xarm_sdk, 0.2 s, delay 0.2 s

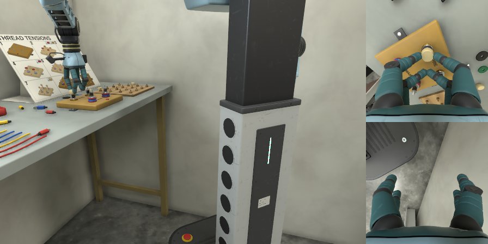R 134 -260 528, 22 -1 -98, 88 -42 20, 112, tips 19 -66 131, 19 66 131, -19 66 131, -19 -66 131. L 371 471 905, 0 0 -100, 95 32 0, 19, tips 19 18 130, 19 -17 131, -19 -6 127, -19 7 127. Base. Camera -653 503 1076, 86 -40 -31, -42 -91 -1
right.set_servo_cartesian([134.2, -260.0, 527.8, 168.2, -4.6, 65.4])
right.set_gripper_position(850)
right.move_thumb(18.6, -65.9, 131.1)
right.move_index(18.6, 65.7, 131.2)
right.move_middle(-18.6, 65.7, 131.2)
right.move_ring(-18.6, -65.8, 131.2)
left.set_servo_cartesian([371.5, 470.6, 904.8, -179.9, 0.0, 108.8])
left.set_gripper_position(143)
left.move_thumb(18.8, 18.3, 130.3)
left.move_index(18.6, -16.7, 130.8)
left.move_middle(-18.6, -6.1, 126.9)
left.move_ring(-18.6, 6.6, 126.8)
base.move(0.0, 0.0, 0.0)

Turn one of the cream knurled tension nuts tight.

right.set_servo_cartesian([134.2, -259.9, 527.9, 168.2, -4.7, 65.4])
right.move_thumb(18.6, -65.8, 131.2)
right.move_ring(-18.6, -65.7, 131.2)
left.set_servo_cartesian([365.2, 469.5, 905.1, -179.8, 0.0, 91.0])
left.set_gripper_position(32)
left.move_thumb(18.8, 9.4, 128.3)
left.move_index(18.6, -1.7, 125.8)
left.move_middle(-18.6, -4.1, 126.9)
left.move_ring(-18.6, 4.6, 126.8)
base.move(0.1, 0.0, 0.0)
